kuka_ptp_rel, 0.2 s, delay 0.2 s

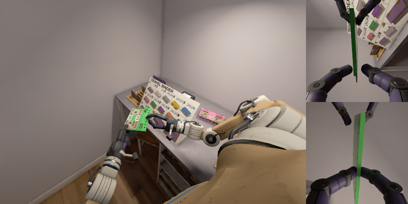R joints 15 70 -79 107 51 18 60, 403 -301 227, 83 55 5, 0 -10 100, 0, tips 0 -5 145, 0 9 146. L joints 35 -1 -88 83 31 -20 34, 415 -182 229, 66 -75 -7, -8 2 -100, 14, tips 0 15 146, 0 -15 147. Torso joints 699. Base. Head -40 39. Camera 79 -59 670, 59 -50 -63, -65 -76 0

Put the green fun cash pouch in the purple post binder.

L: GRIP(11.3)
L: SET_thumb({thumb_x 0.0, thumb_y -3.0, thumb_z 0.0})
L: SET_index({index_x 0.0, index_y 2.9, index_z 0.0})
